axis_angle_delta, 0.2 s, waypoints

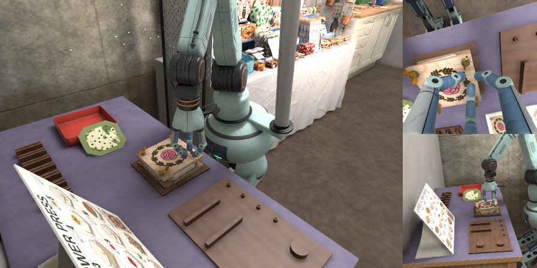R 293 156 88, 0 1 -100, 69 73 1, 18, tips 0 -18 146, 16 9 147, -11 9 145. Base. Camera 689 650 560, -56 -62 -54, -75 66 1

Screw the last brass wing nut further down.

position: 2.2 0.1 0.0; rotation: 0.00 0.00 1.00 28.8; gripper: 2.0; thumb: 0.0 0.1 0.0; index: -0.1 0.0 0.0; middle: -0.3 0.1 0.2
base: 0.0 0.0 0.0
